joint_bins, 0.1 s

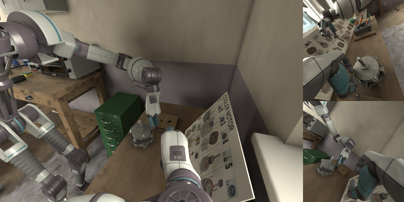R joints 77 30 -42 72 119 -80 -76, 771 -63 169, -9 56 -82, -14 81 57, 19, tips 24 31 133, 25 86 135, 8 54 93. L joints 71 53 -56 111 76 -61 -18, 643 150 75, -1 1 -100, -42 91 2, 2, tips 25 -43 133, 27 -75 135, 9 -56 81. Torso joints 457. Base. Camera 811 -359 535, -27 82 -51, 96 28 -4

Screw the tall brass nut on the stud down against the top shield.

128 128 128 128 128 128 128 41 128 128 128 128 128 128 128 128 128 123 128 130 136 101 124 169 6 128 128 128 128 128 128 128 127 130 128 128 128 128
